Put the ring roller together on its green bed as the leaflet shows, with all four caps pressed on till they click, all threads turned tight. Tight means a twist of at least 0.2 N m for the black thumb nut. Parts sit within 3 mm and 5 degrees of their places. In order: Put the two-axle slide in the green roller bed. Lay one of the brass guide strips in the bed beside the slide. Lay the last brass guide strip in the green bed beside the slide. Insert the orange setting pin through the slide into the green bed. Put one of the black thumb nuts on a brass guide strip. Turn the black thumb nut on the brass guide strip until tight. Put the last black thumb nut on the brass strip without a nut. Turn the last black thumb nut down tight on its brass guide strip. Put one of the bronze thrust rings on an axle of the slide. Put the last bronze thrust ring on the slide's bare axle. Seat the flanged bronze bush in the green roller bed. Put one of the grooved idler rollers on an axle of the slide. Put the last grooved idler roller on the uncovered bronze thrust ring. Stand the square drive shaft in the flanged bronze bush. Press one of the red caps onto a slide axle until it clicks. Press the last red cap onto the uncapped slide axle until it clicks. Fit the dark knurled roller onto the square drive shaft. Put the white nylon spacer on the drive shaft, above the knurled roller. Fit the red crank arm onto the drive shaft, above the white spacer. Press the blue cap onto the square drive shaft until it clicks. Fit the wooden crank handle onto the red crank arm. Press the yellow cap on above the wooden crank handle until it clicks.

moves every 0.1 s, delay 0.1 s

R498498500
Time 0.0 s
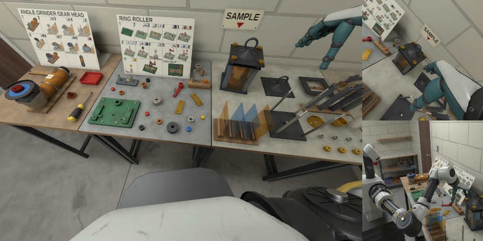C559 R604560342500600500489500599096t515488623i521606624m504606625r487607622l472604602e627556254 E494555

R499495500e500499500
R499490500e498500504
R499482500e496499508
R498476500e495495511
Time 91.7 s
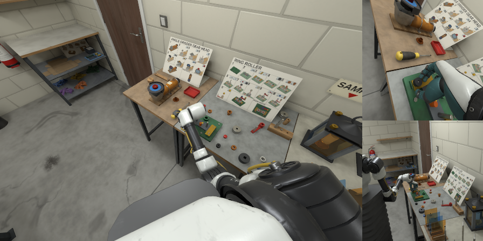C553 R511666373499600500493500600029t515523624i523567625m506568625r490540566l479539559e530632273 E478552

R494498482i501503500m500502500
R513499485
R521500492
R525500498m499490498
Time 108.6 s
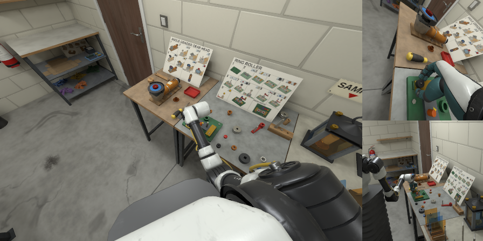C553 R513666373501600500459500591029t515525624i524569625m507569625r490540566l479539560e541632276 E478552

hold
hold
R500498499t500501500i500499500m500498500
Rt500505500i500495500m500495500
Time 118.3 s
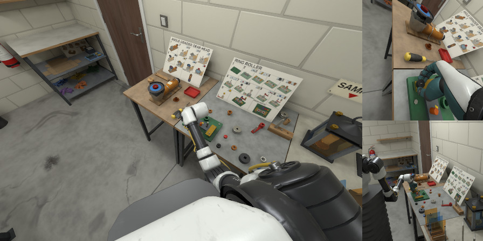C553 R513666373500600500482500598017t511531624i524562625m505563625r490540560l479540554e535633274 E478552

R500498499500529500500r500501497l500500498
R500498500500525500500t510522493l500501498
R499498499500518500500
R499498499500512499500t512522492i497489496r500501499l500501499
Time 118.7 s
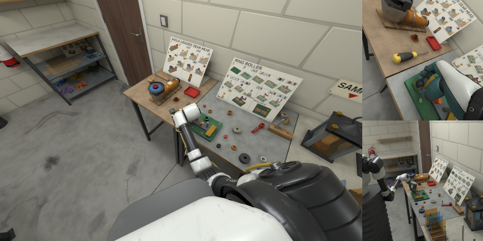C553 R514666373500600500517500599015t509532623i525562625m505561625r490541557l479540552e528632273 E478552

R499498499500510499500
R499498499500510500500t514522492r500501499l500501499
R498498499500510500500
R498498499500509500500
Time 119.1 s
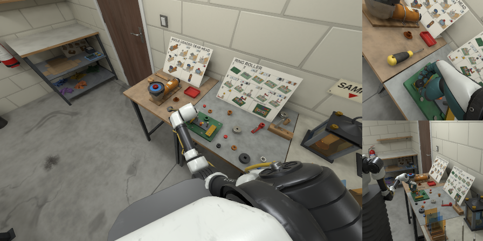C553 R514666373500600500529500596013t510533623i524564625m505558624r490542556l478542551e526631273 E478552

R497498500500509500500t514522492i497486495m501494498r499501499
R497498500500510500500
R496497500500510500500
R496498500500510500500t516522492r500501500
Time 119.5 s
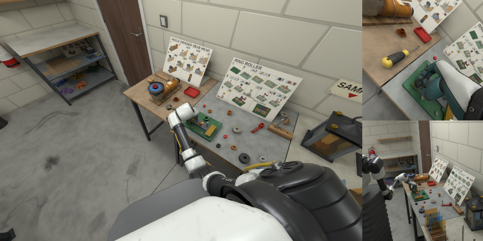C553 R514666373501600500540500592013t509533623i524563625m507558624r490543556l478542550e523631274 E478552

R496498500500509501500
R496498500500514501500
R496498501500521501500t517522492i497486495
R496498501500523500500
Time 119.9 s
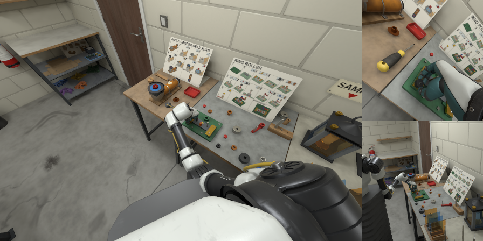C553 R514666373500600500557500582014t510532623i524563625m507560625r490543556l478542551e520629276 E478552

R497498501500518500500
R496498501501513500500
R496498502500510500500
R496498503500510501500
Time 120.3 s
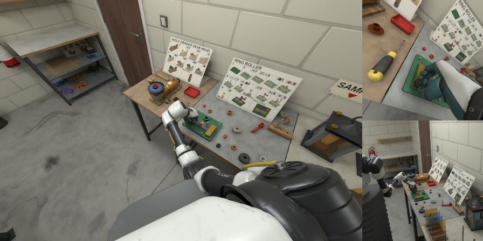C552 R514666373501600500574500568011t510533623i524563625m507557624r490543556l478542551e517627279 E478552

R496498503500510501500i497485495m499496498
R496498503501514501500
R496498503500522500500
R496498503500524500500
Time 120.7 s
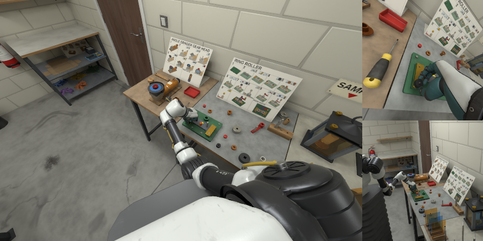C552 R514666373501600500585500553009t509535623i523563625m506554622r490543556l478542551e515625283 E478552

R495497504501518500500i498485494m500501500
R496497505501512501500t517518493m500498499
R496497505501510501500t508519493i499487496m500495498
R496497505500510501500
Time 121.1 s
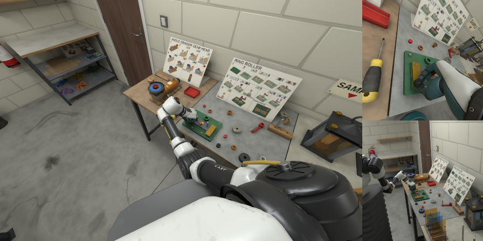C552 R514666373501600500594499534005t507537622i523562625m506553622r490543556l478542551e513622287 E478552

R496497505500510501500
R497497505500511501500
R497497504501514500500
R497497504501512500500t512518494i498487496m500495498
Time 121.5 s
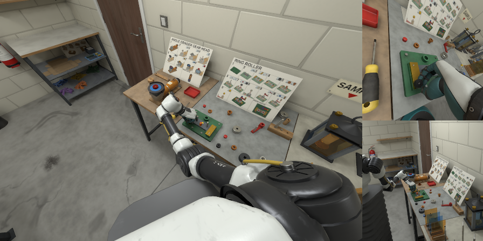C552 R514666373501600500598499519003t505539621i524561625m506553622r490543556l478542551e512618292 E478552

R497497504500507501500
R497497504500502501500
Rt512518494i497486496m500493498
hold
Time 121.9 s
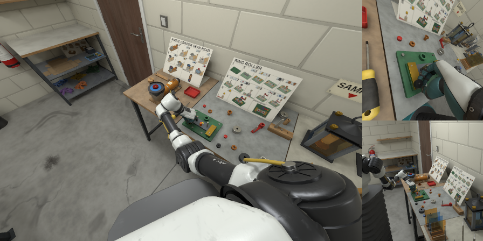C552 R514666373501600500599499513002t504540621i525561625m506553623r490543556l478542551e512617293 E478552

R499499500500500500500
Rt512519494i497485495m499492497
hold
hold
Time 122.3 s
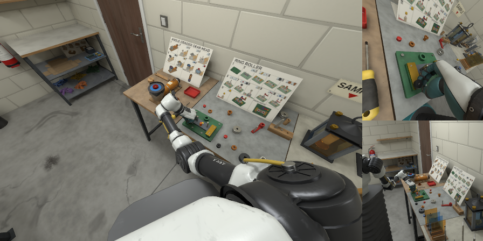C553 R515666372502600500599498512000t504541622i525560626m506552623r490543556l478542551e512617292 E478552

R499499499500500500500
Rt512520493i496484495m500492496
hold
R499499500
R499498499500500500500m499493496
